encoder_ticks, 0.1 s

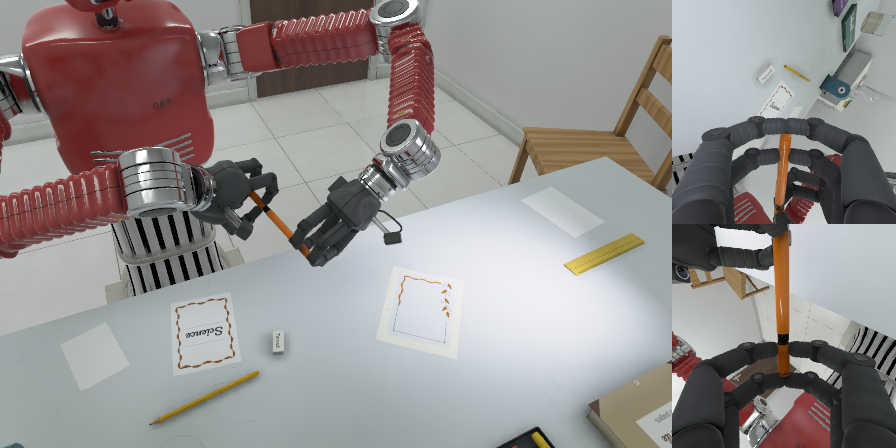R joints 96 10 -67 78 121 -80 147, 485 148 178, -44 65 -62, 1 -68 -73, 7, tips 18 -12 131, 18 11 130, -18 6 130, -18 -6 129. L joints -50 128 55 90 -21 53 -51, 605 179 137, 8 -79 -61, 49 -50 71, 0, tips 19 7 129, 18 -4 129, -18 -11 129, -18 12 130. Torso joints 240. Camera 1094 -13 675, -67 34 -66, 42 90 3
3135,2159,1286,2941,3423,1142,3721,7,18,-12,131,18,11,130,-18,6,130,-18,-6,129,1479,3505,2669,3074,1811,2653,1464,0,19,7,129,18,-4,129,-18,-11,129,-18,12,130,240

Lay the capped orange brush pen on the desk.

3135,2158,1286,2939,3422,1141,3719,0,18,-5,126,18,1,125,-18,-2,124,-18,2,124,1479,3505,2669,3074,1811,2653,1464,0,19,1,126,18,5,124,-18,-2,124,-18,2,124,240
